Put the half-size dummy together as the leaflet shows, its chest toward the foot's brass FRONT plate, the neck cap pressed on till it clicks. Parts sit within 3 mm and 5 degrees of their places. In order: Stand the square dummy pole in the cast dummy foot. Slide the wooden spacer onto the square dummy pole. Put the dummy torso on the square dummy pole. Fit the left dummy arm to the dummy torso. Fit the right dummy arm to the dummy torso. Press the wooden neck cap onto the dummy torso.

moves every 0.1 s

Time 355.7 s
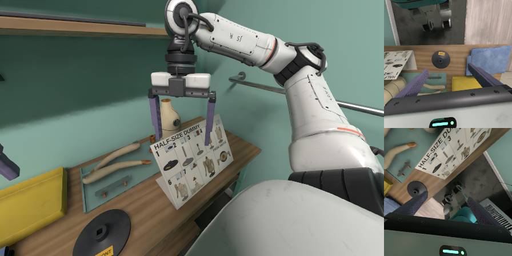C533 R493558321498599488598500480128e566512337 L417544270500600500431500427128e407489197 E453533

hold
hold
hold
B500500504
B500500510
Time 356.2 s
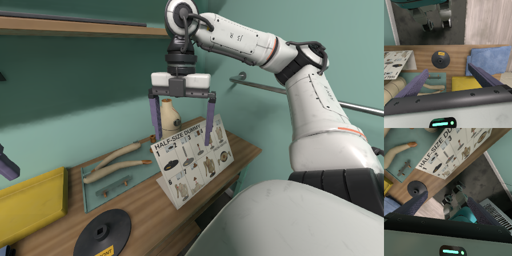C533 R493558321498599488598500481128e567512336 L417544270500600500431500427128e407489197 E453533

B500500517
B500500524
B500500531
B500500537
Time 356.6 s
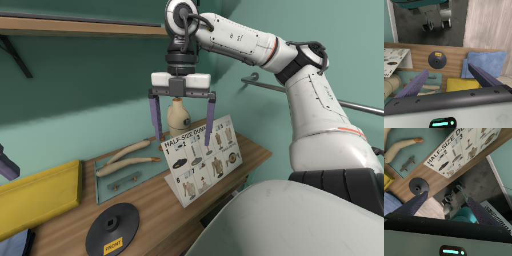C533 R493558321498599488598500481128e566512337 L417544270500600500431500427128e407489197 E453533

L499500499 B500500543
B500500549
B500500555
R499499500 B500500560
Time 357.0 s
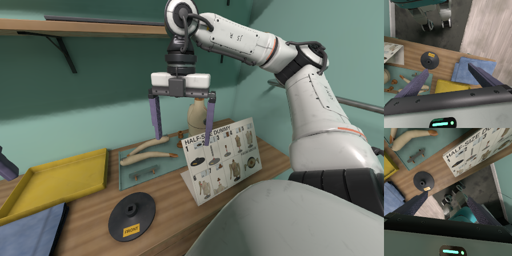C533 R493558321498599488598500481128e569512335 L416544270500600500431500427128e406489199 E453533

B500500565
B500500569
B500500572
B500500576
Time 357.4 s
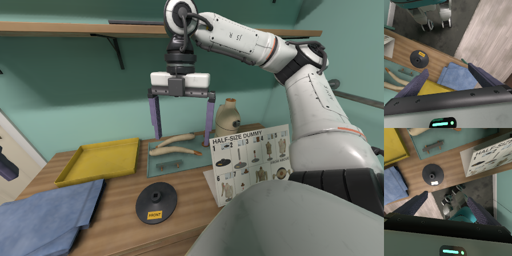C533 R493558321498599487598500481128e570512335 L417544270500600500431500427128e406489199 E453533

L500500499 B500500579
B500500581
B500500582
R500500499 B500500583
